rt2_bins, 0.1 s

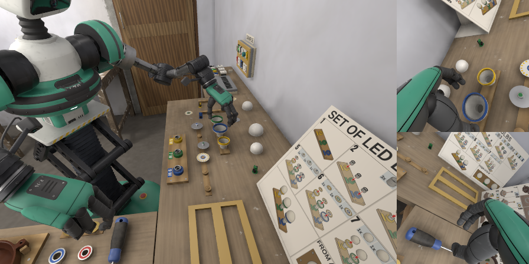R 506 -276 955, 0 1 -100, 89 45 0, 32, tips 15 23 124, 24 71 125, 6 70 125, -10 40 66, -22 39 59. L 557 250 889, 0 -1 -100, -99 17 0, 76, tips 15 -1 124, 24 -92 125, 6 -92 125, -10 -40 66, -22 -40 59. Base. Camera 797 -351 1297, -40 71 -58, 89 46 -6

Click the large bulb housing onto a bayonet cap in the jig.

0 128 128 128 128 127 128 170 128 128 128 128 128 128 128 128 128 128 128 128 128 128 128 128 128 128 128 128 128 52 128 128 128 128 128 128 128 128 128 128 128 128 128 128 128 128 128 128
